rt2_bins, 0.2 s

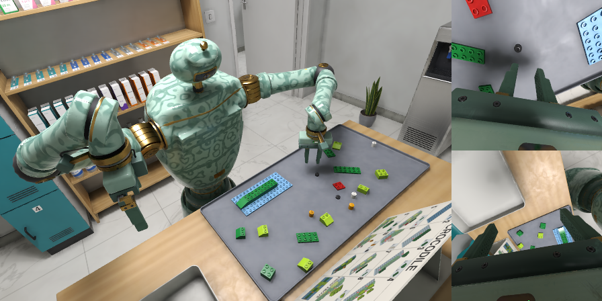R 440 -365 1152, -1 -1 -100, -96 29 0, 110. L 436 263 867, -1 0 -100, -77 -64 1, 30. Base. Camera 855 -390 1542, -66 42 -62, 61 78 -13

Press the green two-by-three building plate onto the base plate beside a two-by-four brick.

0 128 128 128 128 128 128 0 126 164 126 127 128 152 184 128 128 128
